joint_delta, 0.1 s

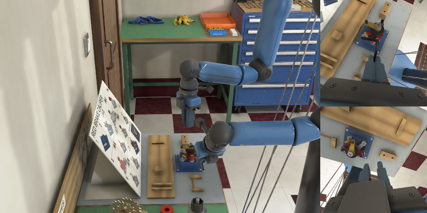R joints -21 1 105 0 -106 -8, 415 -86 145, 0 1 -100, 49 -87 -1, 20. L joints -1 -14 104 35 -81 102, 381 87 96, 15 -56 -81, -97 -25 0, 5. Torso joints 836. Base. Camera 556 1164 881, -2 -88 -47, -100 3 -1

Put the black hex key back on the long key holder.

R542509484496508456500 L403538509307419573495 B500500500
